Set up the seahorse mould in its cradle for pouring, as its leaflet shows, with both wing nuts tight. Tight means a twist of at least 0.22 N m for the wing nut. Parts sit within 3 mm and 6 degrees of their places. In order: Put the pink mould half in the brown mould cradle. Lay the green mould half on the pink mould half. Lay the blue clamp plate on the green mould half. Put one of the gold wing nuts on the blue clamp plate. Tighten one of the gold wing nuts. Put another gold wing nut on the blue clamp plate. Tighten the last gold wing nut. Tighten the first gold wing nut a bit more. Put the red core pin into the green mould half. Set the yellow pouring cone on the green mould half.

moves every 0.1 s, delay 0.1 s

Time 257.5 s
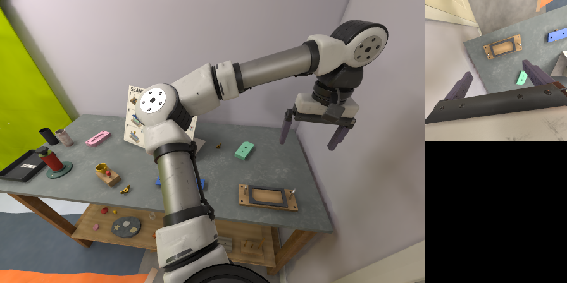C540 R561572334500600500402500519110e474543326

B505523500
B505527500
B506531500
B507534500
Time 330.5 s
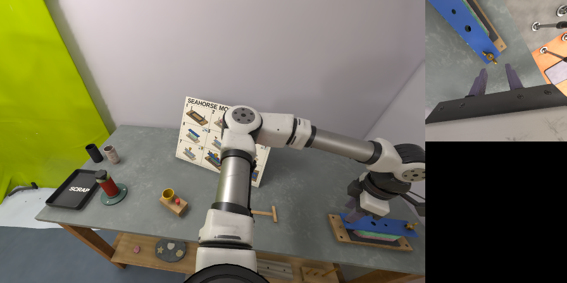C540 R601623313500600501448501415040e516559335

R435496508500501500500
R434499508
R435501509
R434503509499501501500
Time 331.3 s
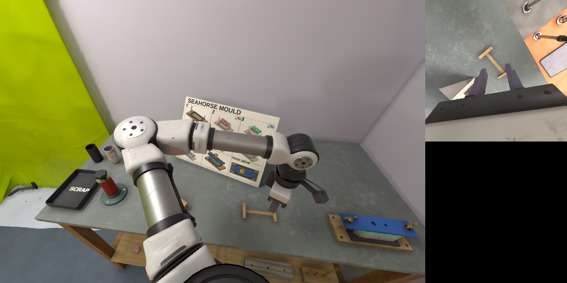C540 R542624320501600500446501416040e451561319

R433505509500501501500e442512450
R434504509
R434504509
R434505509499501501500
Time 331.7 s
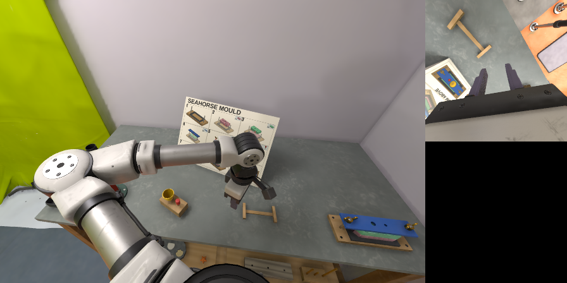C540 R513626324500600501445501416040e427566294

R434505509
R434506509
R435506509500500500500
R439506508
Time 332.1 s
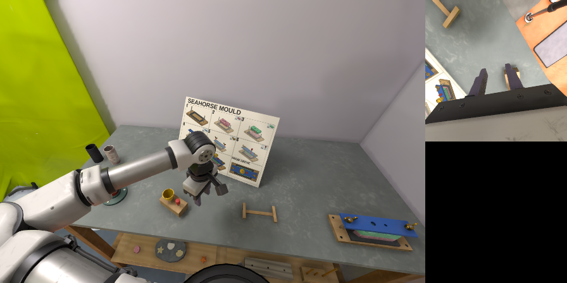C540 R488628327500600500445500417040e418569275

R451505507e494508469
R466504505
R482502503
hold
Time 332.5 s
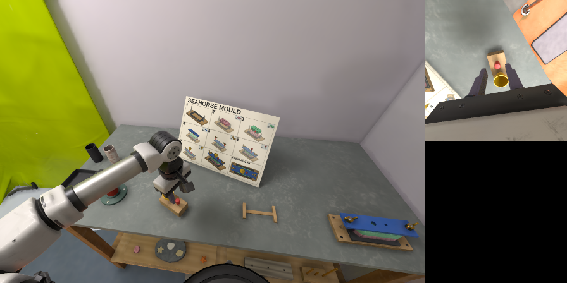C540 R470629330501600500445500417040e414572259

R500500501
hold
hold
hold
R501511500
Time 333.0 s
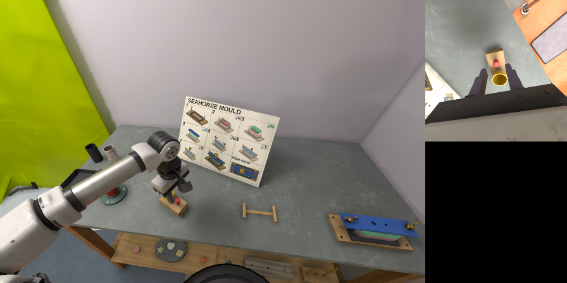C540 R469629330500600500445500417040e414572258

R501521500
R500523500
R500519500
R500512500
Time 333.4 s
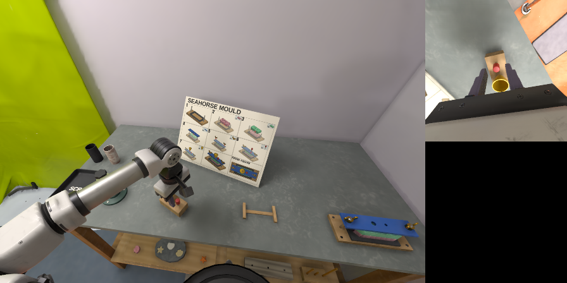C541 R469636330500600500445500417040e414575259

hold
hold
R500499500500500500460
hold
hold
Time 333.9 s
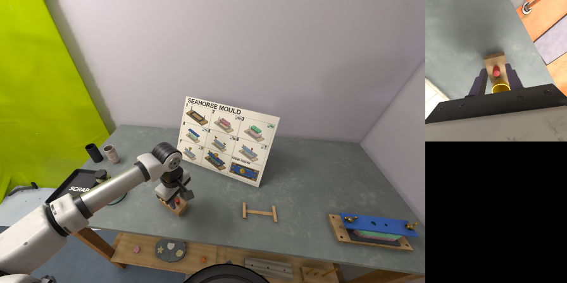C540 R469639330500600500445500417040e414576259

hold
hold
hold
hold
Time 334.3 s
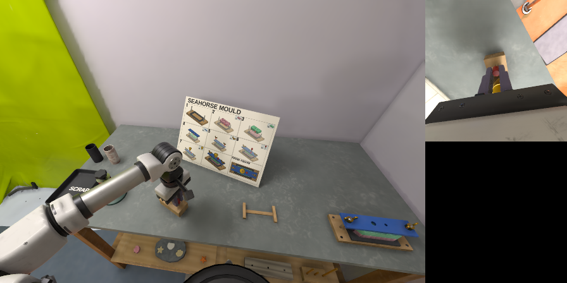C540 R469639330500600500445500417014e414576259

hold
R500489500
R500478500
R500472500
R501472500
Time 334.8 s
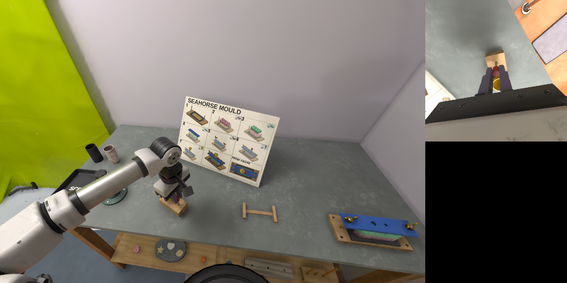C540 R469633330500600500445500417014e414574259

R507476499
R517482498
R534486496
R550487494
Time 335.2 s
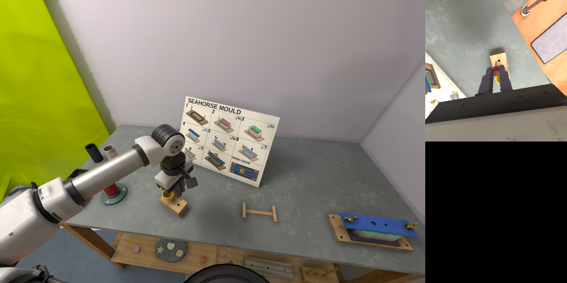C540 R474623330500600500445500417014e415568261

R559489492
R563489492500500500500
R564490492
R564491492
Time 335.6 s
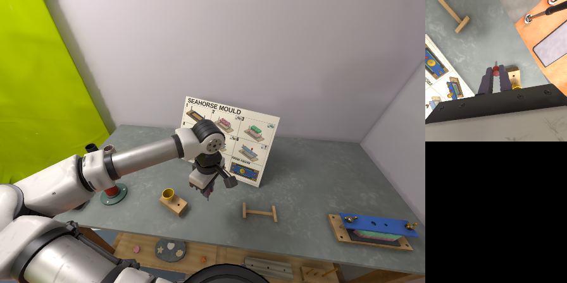C540 R500618326499600500445499417014e421562279

R564493492501500499500
R564494492
R564494492
R564494493
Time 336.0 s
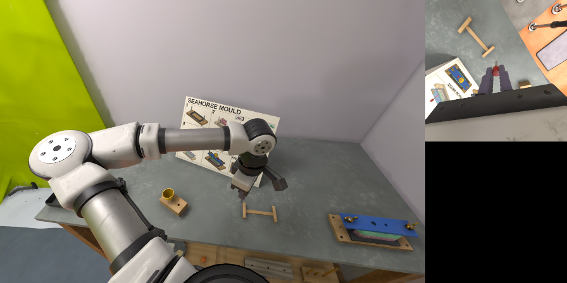C540 R527615323499600501445500417014e436555303

R564495492
R564495492
R564494493501500500500
R564494492
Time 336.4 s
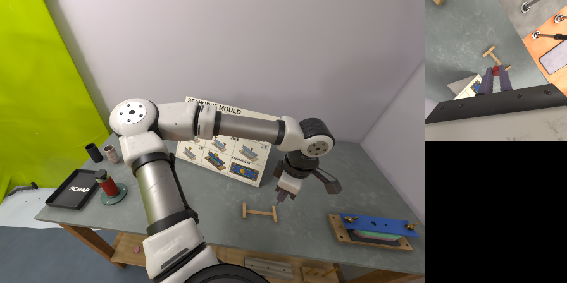C540 R555613319499600500445500417014e462549322

R564494492
R563495492
R563495493
R563495493
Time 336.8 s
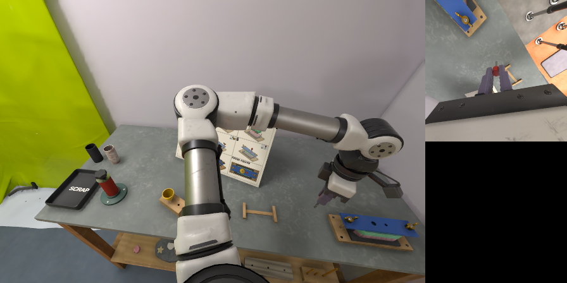C540 R582610316498600501445500417014e491545331

R563495493
R563498493
R561504493
R558511493
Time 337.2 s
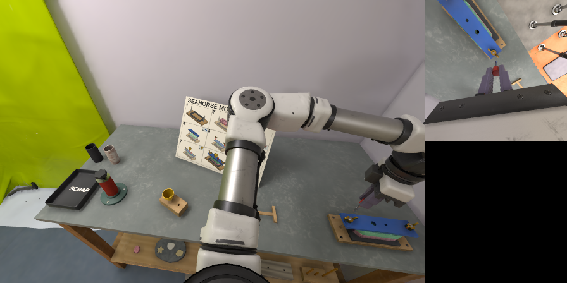C540 R610609312498600500445499417014e519546331

R554520494501501500500
R549526495
R538525496501500499500
R526520498
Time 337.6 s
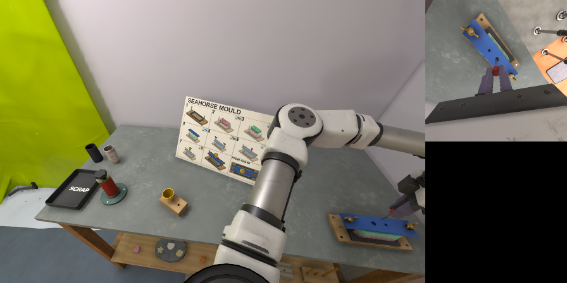C540 R632617309498600501444499417014e543553325

R513511500
hold
hold
hold
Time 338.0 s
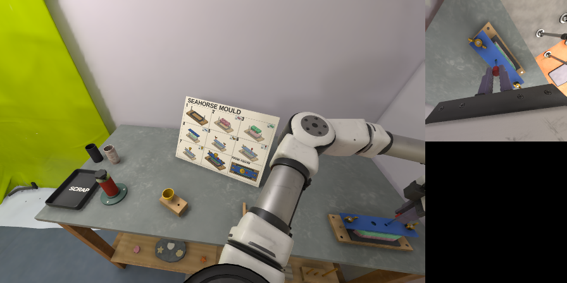C540 R637621309499600501444501417014e549556323

hold
hold
hold
R500501501
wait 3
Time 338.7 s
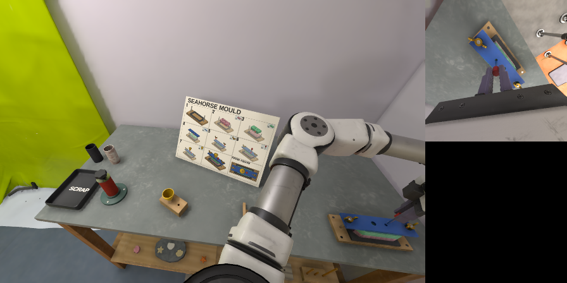C540 R637622309499600501444501417014e549557323

R500504501
R499508501
R499513500
R500515500
R500517500500500500500
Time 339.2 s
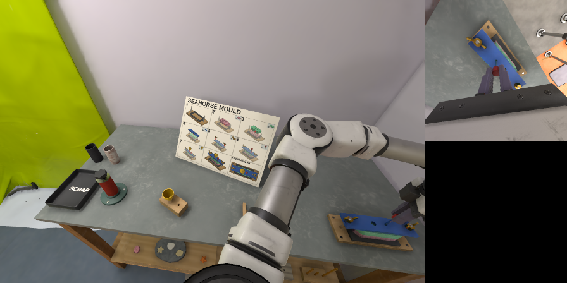C540 R637625309499600501444501417014e549558323

R500517500
R500517500
R500515500
R500510500
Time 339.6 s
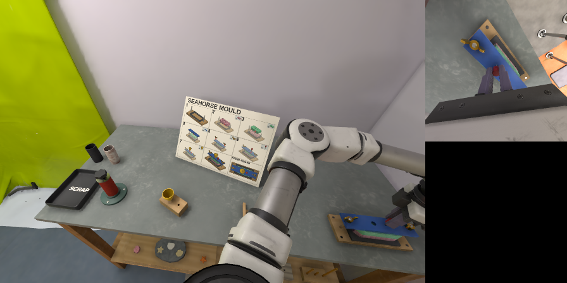C540 R637632309499600501445500417014e549562324

hold
hold
R499501500500500500516
hold
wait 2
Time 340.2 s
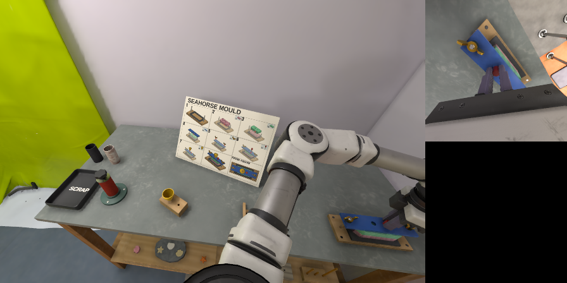C540 R637634309499600501444501417014e549563324

hold
hold
R500492500
R500480500
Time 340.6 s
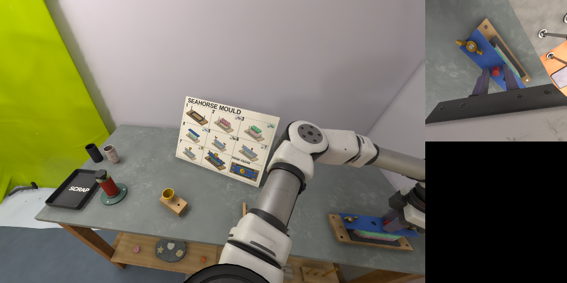C540 R637634309499600501444500417030e549563324

R492473501500500500532
R478474503
R462479506
R449483508
